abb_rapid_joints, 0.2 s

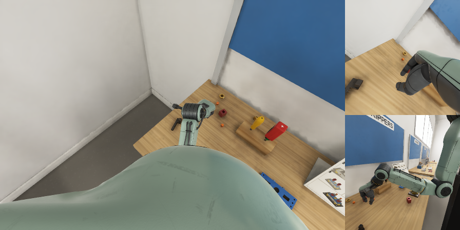R joints -3 0 112 -20 -78 25, 573 -27 100, 2 -7 -100, 91 -41 5, 13, tips 19 34 148, 20 79 150, 8 53 89, -13 49 79. Torso joints 773. Base. Camera 96 16 887, 49 12 -86, 24 -97 0
MoveAbsJ [-3.3,0.1,112.1,-20.0,-77.5,25.1], vmax, fine, tool0;
g_MoveTo 12.8;
Set_thumb [19.2,33.9,148.4];
Set_index [20.3,78.8,150.1];
Set_middle [8.3,52.7,89.0];
Set_ring [-13.3,48.7,79.5];
Set_torso [772.9];
Set_base [0.0,0.0,0.0];

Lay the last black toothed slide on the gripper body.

MoveAbsJ [-2.2,-0.7,112.9,-15.2,-75.3,17.7], vmax, fine, tool0;
g_MoveTo 18.5;
Set_thumb [19.2,28.9,148.4];
Set_index [19.3,83.8,150.1];
Set_middle [8.2,52.8,89.1];
Set_ring [-13.3,48.8,78.9];
